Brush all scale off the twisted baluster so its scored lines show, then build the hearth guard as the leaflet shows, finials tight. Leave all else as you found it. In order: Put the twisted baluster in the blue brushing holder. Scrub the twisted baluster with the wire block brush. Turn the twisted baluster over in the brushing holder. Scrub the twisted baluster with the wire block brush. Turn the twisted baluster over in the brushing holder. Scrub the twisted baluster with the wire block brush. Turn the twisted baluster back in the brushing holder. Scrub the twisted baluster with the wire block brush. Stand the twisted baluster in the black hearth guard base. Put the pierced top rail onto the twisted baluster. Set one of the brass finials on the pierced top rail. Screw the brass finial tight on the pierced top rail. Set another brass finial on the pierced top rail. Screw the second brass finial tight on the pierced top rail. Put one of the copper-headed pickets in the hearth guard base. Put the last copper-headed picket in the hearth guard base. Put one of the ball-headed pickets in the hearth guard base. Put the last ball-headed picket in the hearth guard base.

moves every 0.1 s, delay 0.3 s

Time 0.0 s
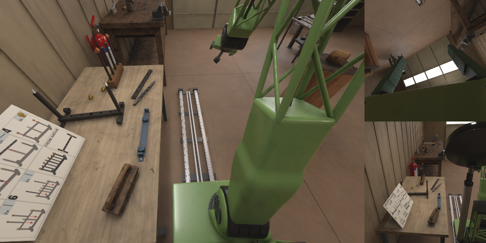C551 R560592453505558581405478522104e553471323

hold
R500497500
R500491500e500492500
R500484500e500483501
R500478500e500479500
R500474500e500478496
R500476500e500479498
R500480500e500480501
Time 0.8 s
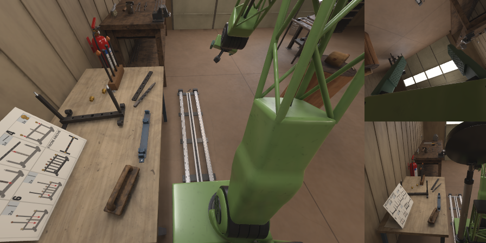C551 R560591453505558581405478522104e553472323

R500481500e500480501
R500480500e500480500
R500481500e500481501
R500485500e500481503
R500491500e500486505
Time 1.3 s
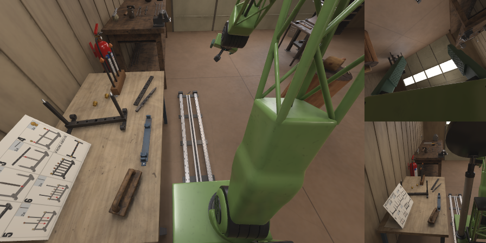C551 R560590453505558582405478522104e553471322

hold
hold
hold
hold
hold
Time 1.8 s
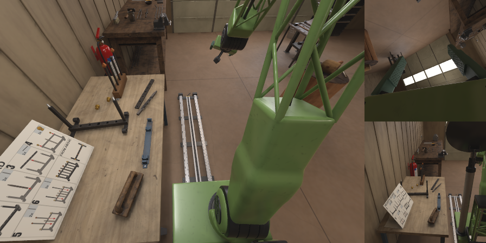C551 R560592453505558581405478522104e554471324

B497500503
B490500512
B478500524
B466500537
B457501547
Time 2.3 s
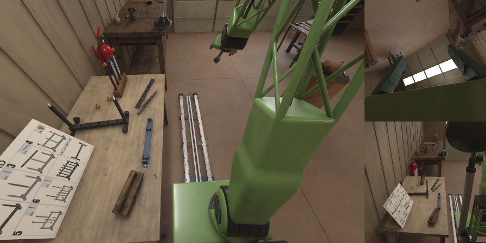C551 R560592453505558581405478522104e553471323

B449504556
B443506562
B440509566
B439513567
B441515566
